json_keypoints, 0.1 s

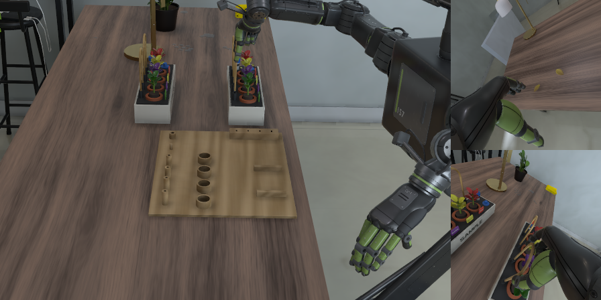R 341 -677 214, 20 -4 -98, -23 -97 -1, 46, tips 15 5 124, 15 87 125, 6 45 62, -10 43 56, -22 42 51. L 367 421 259, 1 0 -100, -96 -26 0, 96, tips 15 12 123, 21 -106 124, 4 -106 125, -13 -107 122, -28 -104 102. Base. Camera 899 1297 1008, -23 -84 -49, -97 24 3
{"right": {"points": [318.0, -672.4, 331.9, 349.1, -645.0, 214.5, 333.9, -709.2, 214.0], "thumb": [14.9, 4.6, 124.2], "index": [15.1, 86.6, 125.2], "middle": [6.1, 44.8, 62.3], "ring": [-9.9, 43.0, 55.8], "little": [-21.7, 41.5, 50.9]}, "left": {"points": [366.3, 420.8, 378.6, 311.0, 405.5, 258.4, 422.9, 436.1, 258.9], "thumb": [15.1, 12.0, 123.1], "index": [21.1, -105.7, 124.2], "middle": [4.0, -106.2, 125.3], "ring": [-12.5, -106.9, 121.5], "little": [-28.1, -104.4, 102.2]}, "base": [0.0, 0.0, 0.000]}

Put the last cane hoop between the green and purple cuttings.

{"right": {"points": [319.8, -671.1, 332.0, 349.0, -651.1, 214.6, 337.4, -700.3, 214.2], "thumb": [15.1, 16.4, 124.2], "index": [15.8, 75.0, 125.0], "middle": [6.1, 44.8, 62.2], "ring": [-10.0, 43.3, 55.6], "little": [-21.1, 41.1, 51.3]}}
